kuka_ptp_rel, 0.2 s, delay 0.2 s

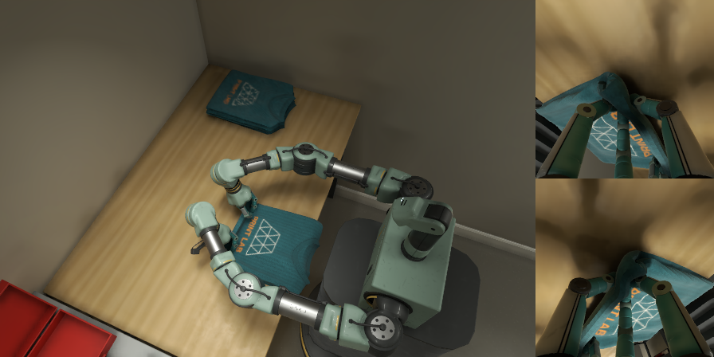R joints 86 9 -83 50 145 -135 -88, 566 -90 26, -32 0 -95, -95 0 32, 9, tips 0 -16 147, 7 6 146, -10 7 147. L joints 83 8 -76 49 142 -140 -84, 567 82 26, -31 0 -95, 95 0 -31, 7, tips 0 14 147, 5 -8 145, -7 -7 145. Torso joints 266. Base. Camera 213 492 1297, 23 -49 -84, -92 -39 -3

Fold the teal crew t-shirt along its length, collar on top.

R: PTP_REL {A1 0.15, A2 -0.18, A3 0.02, A4 -0.55, A5 0.12, A6 -0.24, A7 -0.20}
R: GRIP(48.7)
R: SET_thumb({thumb_x 0.0, thumb_y -0.5, thumb_z -0.2})
R: SET_index({index_x 0.8, index_y 1.1, index_z 0.6})
R: SET_middle({middle_x 0.0, middle_y 0.5, middle_z -0.3})
L: PTP_REL {A1 0.14, A2 -0.36, A3 0.13, A4 -1.04, A5 -0.14, A6 -0.22, A7 -0.54}
L: GRIP(49.3)
L: SET_thumb({thumb_x 0.0, thumb_y -0.2, thumb_z 0.4})
L: SET_index({index_x 1.5, index_y 1.2, index_z 0.5})
L: SET_middle({middle_x 0.4, middle_y -0.7, middle_z 0.4})
